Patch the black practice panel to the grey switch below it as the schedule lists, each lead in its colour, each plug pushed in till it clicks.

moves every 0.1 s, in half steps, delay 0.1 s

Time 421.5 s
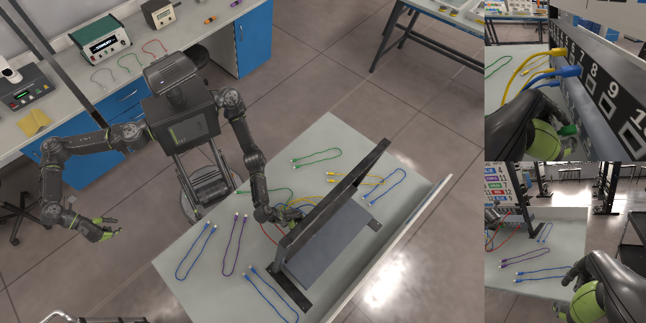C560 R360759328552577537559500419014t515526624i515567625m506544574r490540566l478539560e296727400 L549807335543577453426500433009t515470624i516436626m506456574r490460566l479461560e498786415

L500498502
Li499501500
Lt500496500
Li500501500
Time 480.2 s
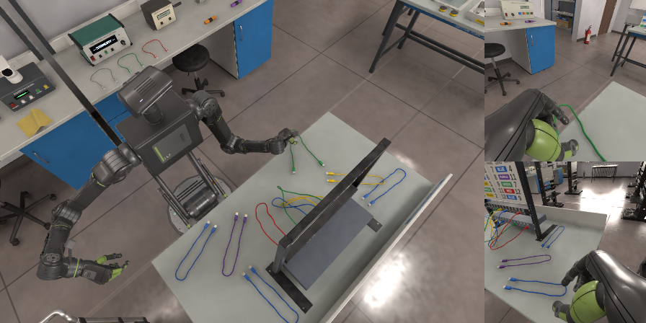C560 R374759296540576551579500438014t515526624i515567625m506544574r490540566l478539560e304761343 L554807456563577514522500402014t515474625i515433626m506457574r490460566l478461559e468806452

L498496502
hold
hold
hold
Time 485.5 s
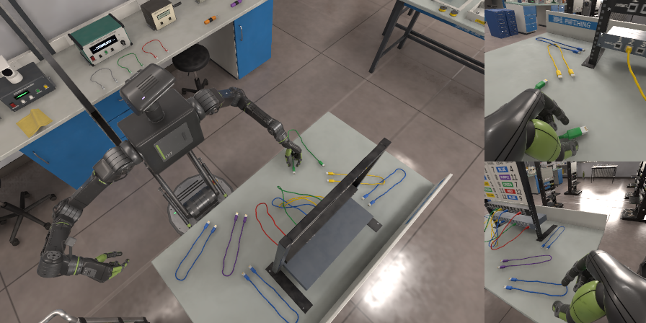C560 R374759297540577550578500438014t515526624i515567625m506544574r490540566l478539560e304761343 L552825425497577436400500505014t515474625i515433626m506457574r490460566l478461559e474783509

L501518496
L500512500
hold
hold
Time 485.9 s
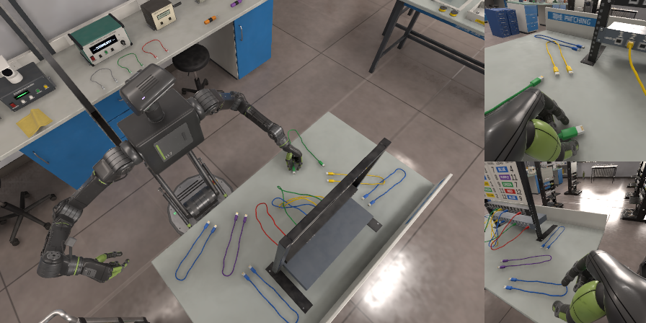C560 R374759297540577550578500438014t515526624i515567625m506544574r490540566l478539560e304761343 L552828424498576436400500504014t516474625i515433626m506457574r490460566l478461559e473784508

Lt498500500
hold
L500506502
L499500504
L499494506t498494500i500505500
L499494504t499494500
Li500506500
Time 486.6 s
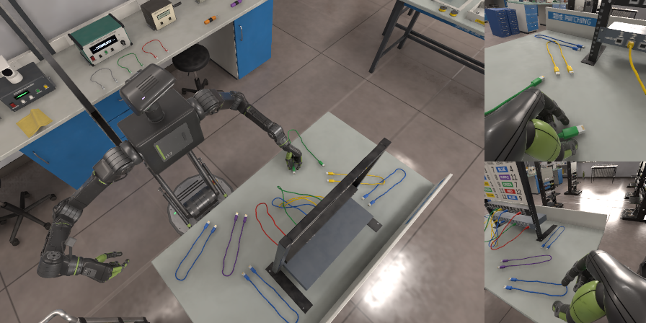C560 R374759297540577550578500438014t515526624i515567625m506544574r490540566l478539560e304761343 L552827425497577436400500504009t514470625i515436626m506457574r490460566l478461559e473784509

Lt501495500i501506500
Lt500495500i501506500
Lt500495500i501505500
Lt500497499i500504499
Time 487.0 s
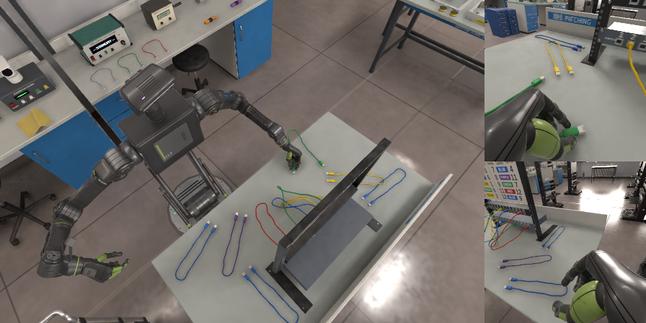C560 R374759297540577550578500438014t515526624i515567625m506544574r490540566l478539560e304761343 L552827425497577436400500504003t515466625i516440626m506457574r490460566l478461559e473784509

Lt501493497i501508497m500500497r500500498l501500498
Lr500500497
L500504500t501490497i502509497m500500497l501500497
L500508500m500500497r500500497
L500510500t501491498m500500497r500500497l500500498
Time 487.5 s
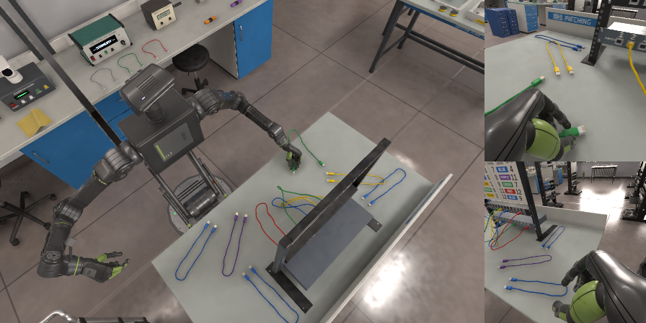C560 R374759297540577550578500438014t515526624i515567625m506544574r490540566l478539560e304761343 L552828425498577436400500504002t515466624i516442626m507456571r491460563l479461557e473784509

L500512500m500500497l500500498
L500512500t500491498m500500497r500500497l500500498
hold
Lm500500497r499499498l500499498
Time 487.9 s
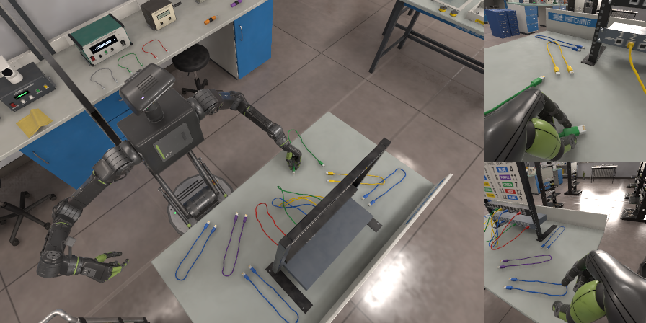C560 R373759297540577550578500438014t515526624i515567625m506544574r490540566l478539560e304761343 L552828425498576435400501504002t516466625i517442626m507456566r490460559l479460554e473784508

hold
Lt500489497i501510497m500499498
L500506500t500483495i502515495r500499499l500499499
L500502500t500481493i502518493m500499499
Lt501481493m500500499r500499498l500499499
Ll500499499
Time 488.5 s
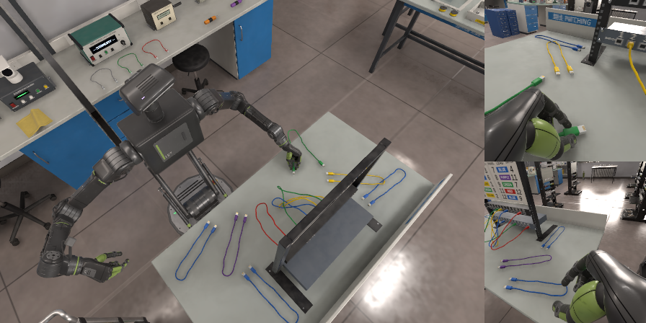C560 R374759297540577550578500438014t515526624i515567625m506544574r490540566l478539560e304761343 L552828425498576436400500504002t515465624i516442626m507455564r490458558l478459552e473784509

Lm500500499r500499499
hold
L502502500
L502494500
L500482500e507488507
L500460498
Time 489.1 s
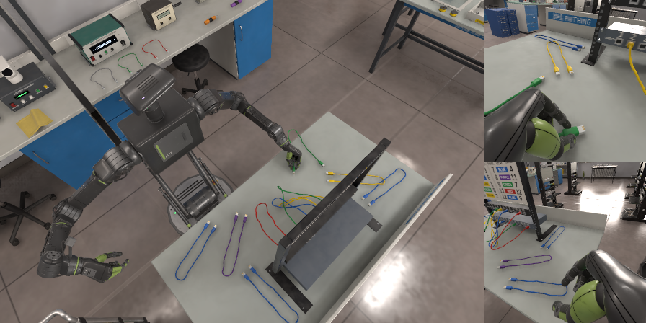C560 R374759297540577550578500438014t515526624i515567625m506544574r490540566l478539560e304761343 L552827425497577436400500504002t515465624i516442626m507455563r490457556l478458551e473783509

L501440494500498500500
L498424486500496500500
L496412475500494500500
L494406463500490500500
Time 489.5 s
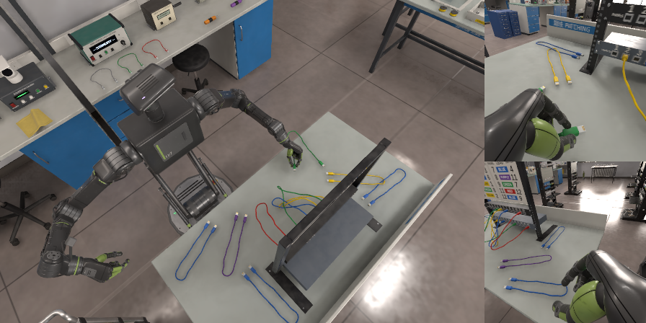C560 R374759297540577550578500438014t515526624i515567625m506544574r490540566l478539560e304761343 L552813422499577436400500502002t515465624i516442626m507455563r490457556l478458551e476782509

L493406452500486500500e537510467
L489418438500480500500e549516447
L485432423500474502500e556524424
L481446412500470502500
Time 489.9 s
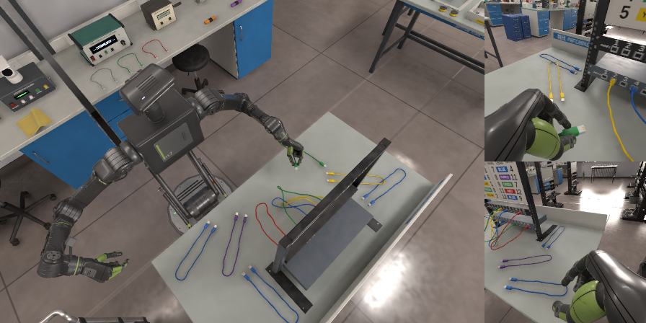C560 R374759297540577550578500438014t515526624i515567625m506544574r490540566l478539560e304761343 L550795411507577436401500489002t515465624i516442626m507455563r490457556l478458551e485786498

L480458404500466500500
L477468399500464500500
L477472397500464500500
L477472395500464500500
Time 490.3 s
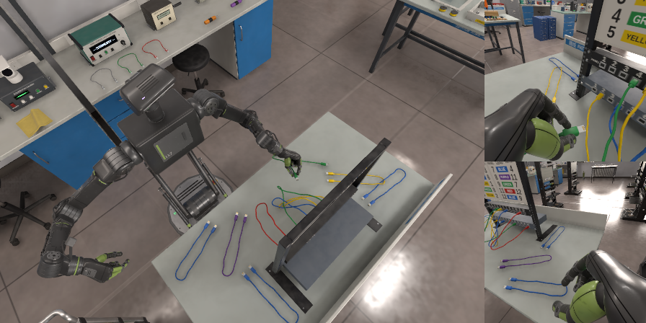C560 R374759297540577550578500438014t515526624i515567625m506544574r490540566l478539560e304761343 L545787390522577440407499464002t515465624i516442626m507455563r490457556l478458551e493793467

L477476397500464500500
L478494408500468500500e493492372
L482518420498472500500e482492404
L489550442498480500500e472504441
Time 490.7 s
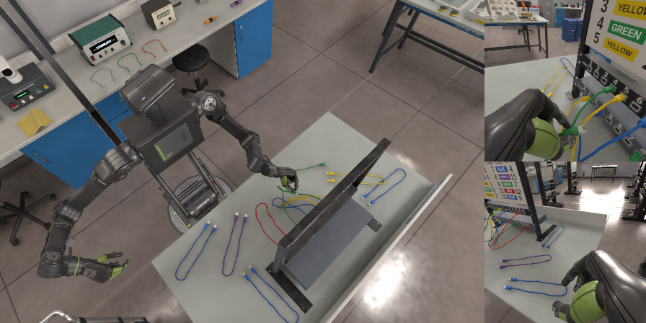C560 R374759296540577551578500438014t515526624i515567625m506544574r490540566l478539560e304761343 L541784369537577448419500442001t515465624i516442626m507455563r490457556l478458551e492792439

L494572457500486500500e469512467
L506574462500490500500e475508476
L518558460
L531540456500498500500
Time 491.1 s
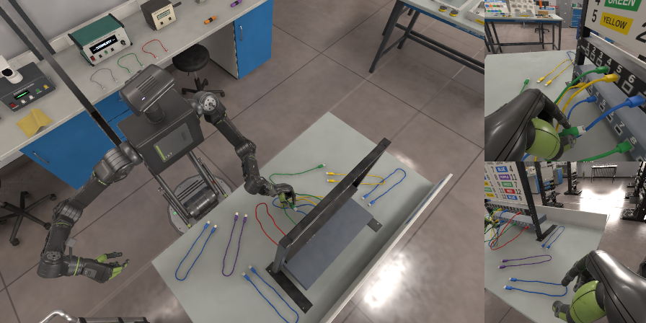C560 R374759297540577550578500438014t515526624i515567625m506544574r490540566l478539560e304761343 L541799358542577452425500433001t515465624i516442626m507455563r490457556l478458551e487793432

L539526455
L541518456
L539516459
L529512470
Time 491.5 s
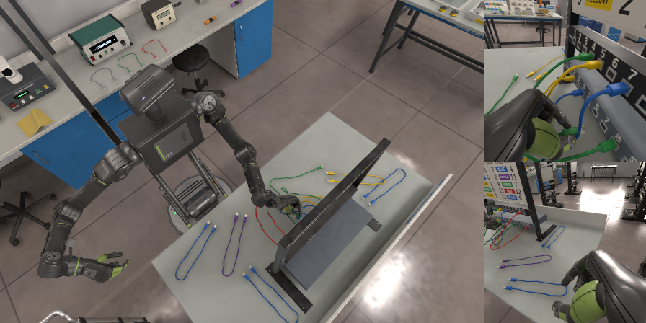C560 R374759296540577550578500438014t515526624i515567625m506544574r490540566l478539560e304761343 L549805348543577453426500433001t514465624i516442626m507455563r490457556l478458551e487788423

L519506485
L509504493
hold
hold
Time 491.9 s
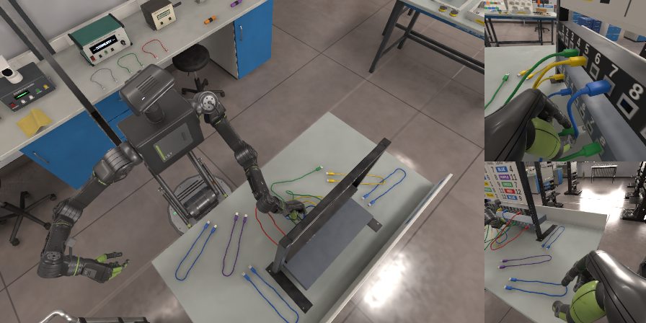C560 R374759297540577550578500438014t515526624i515567625m506544574r490540566l478539560e304761343 L553806344543577453426500433001t515465624i516442626m507455563r490457556l478458551e488786421

hold
hold
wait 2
L502496500
L504496499
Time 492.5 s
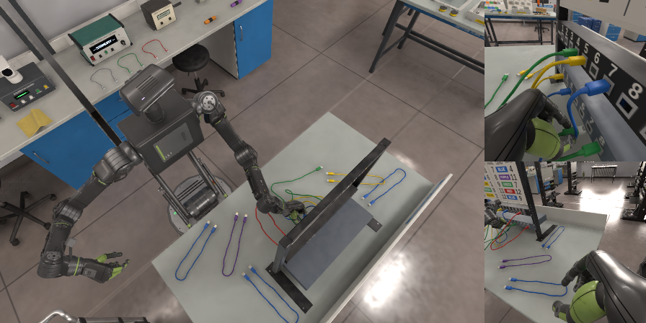C560 R374759297540577550578500438014t515526624i515567625m506544574r490540566l478539560e304761343 L553806344543577453426500433001t515465624i516442626m507455563r490457556l478458551e488786421

L507496497
L507498497
hold
hold
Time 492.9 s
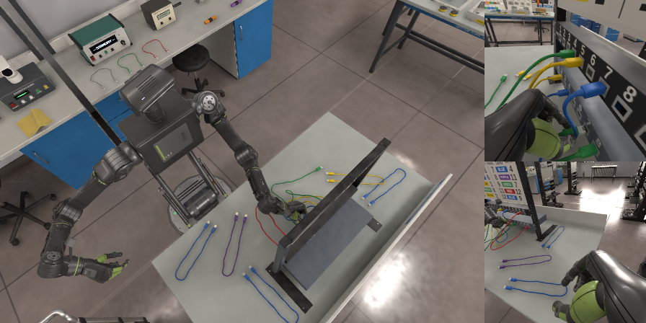C560 R374759297540577550578500438014t515526624i515567625m506544574r490540566l478539560e304761343 L554806343543577453426500433001t515465624i516442626m507455563r490457556l478458551e488785420

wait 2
L502500502
L504500499
L507500497
L505500495
L505500497
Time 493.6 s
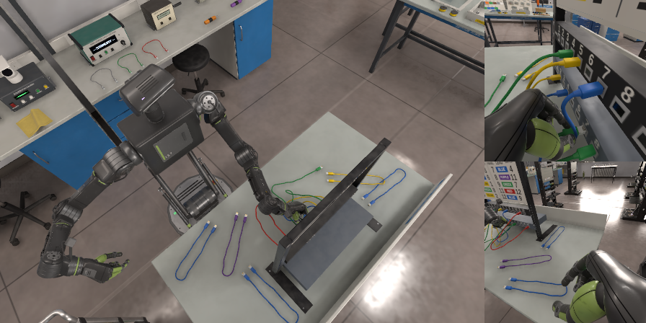C560 R374759297540577550578500438014t515526624i515567625m506544574r490540566l478539560e304761343 L554806343543577453426500433001t515465624i516442626m507455563r490457556l478458551e488784419

L504500499
hold
hold
L503500496
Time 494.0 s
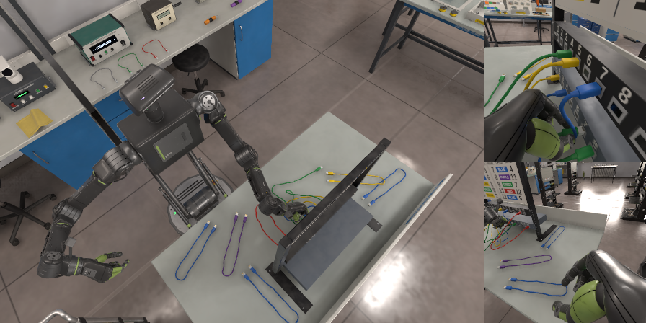C560 R374759297540577550578500438014t515526624i515567625m506544574r490540566l478539560e304761343 L555806342543577453426500433001t514465624i516442626m507455563r490457556l478458551e488784418

L503500494
L503500492
L503500492
hold
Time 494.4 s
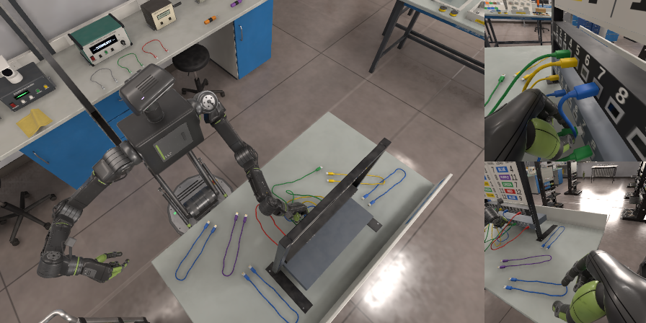C560 R374759297540577550578500438014t515526624i515567625m506544574r490540566l478539560e304761343 L555806342543577453426500433001t513464624i516441626m507455563r490457556l478458551e488783417

hold
L501502490t504480493i504523491
L502500484t505470486i506533484
L501500482t505468485i506534482
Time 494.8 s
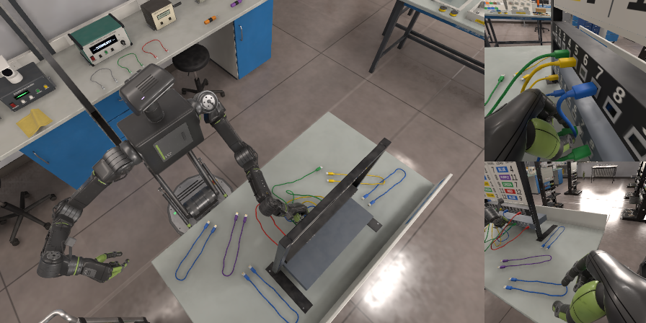C560 R374759297540577550578500438014t515526624i515567625m506544574r490540566l478539560e304761343 L555806341543577453426500432000t514462624i518440626m507455563r490457556l478458551e488783416

L501500480i504536481
L504502476r500499499
L506504475498504500500
L506504473
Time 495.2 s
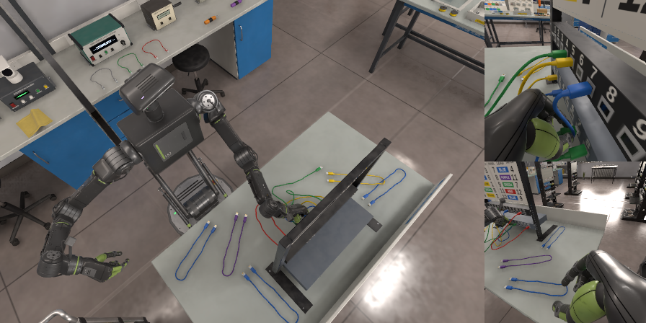C560 R373759297540577550578500438014t515526624i515567625m506544574r490540566l478539560e304761343 L556806340544577454427500432000t512461623i515439626m507455563r490457556l478458551e488781414

L506504473
L506504475
L504504476
hold
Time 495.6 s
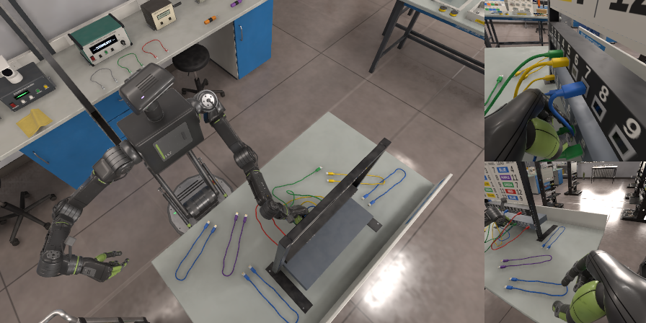C560 R373759297540577550578500438014t515526624i515567625m506544574r490540566l478539560e304761343 L556806338544577454427500432000t511460623i515438627m507455563r490457556l478458551e488780413

hold
L504504486
L503504496
L502504502
